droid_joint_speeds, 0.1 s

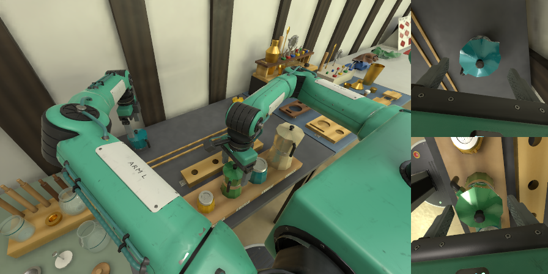R joints 87 13 -84 123 -89 96 -157, 364 35 137, 0 1 -100, 100 -6 0, 92. L joints 102 20 -119 51 114 -79 87, 788 235 121, 0 0 -100, 88 -48 -1, 102. Torso joints 583. Base. Camera 109 314 619, 62 -40 -68, -55 -84 0

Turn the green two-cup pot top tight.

[-0.03, 0.03, 0.03, -0.02, 0.05, -0.03, -0.05, 0.52, 0.00, 0.00, 0.00, 0.00, 0.00, 0.00, 0.00, 0.07, 0.000, 0.000, 0.000, 0.00]
